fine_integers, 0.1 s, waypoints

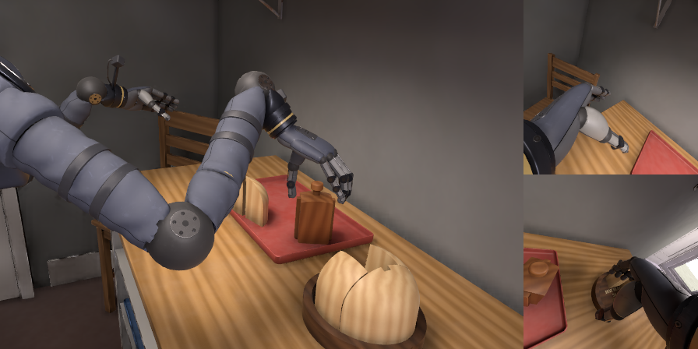R 557 -409 179, 6 -10 -99, 59 -80 11, 80, tips 15 -1 124, 21 94 126, 4 95 125, -12 95 122, -28 96 107. L 557 200 220, 73 -49 -48, -62 -77 -15, 96, tips 15 12 123, 21 -106 124, 4 -106 125, -13 -107 122, -28 -104 102. Base. Camera -3 -946 502, 58 73 -35, 79 -61 4
55711,-40868,17911,28773,9523,326,8031,1490,-103,12438,2134,9385,12566,370,9471,12549,-1238,9503,12156,-2768,9589,10665,55690,19957,21988,23509,-9395,14660,9600,1504,1198,12309,2111,-10565,12424,398,-10619,12530,-1256,-10690,12154,-2815,-10436,10222,0,0,0

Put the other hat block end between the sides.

57309,-33447,18052,27227,13424,-160,7967,1495,-109,12437,2130,9402,12563,375,9488,12549,-1233,9538,12149,-2764,9614,10680,55683,19961,21962,23506,-9395,14657,9600,1502,1195,12310,2111,-10563,12425,398,-10616,12531,-1257,-10692,12153,-2816,-10435,10223,-6,-1,-1
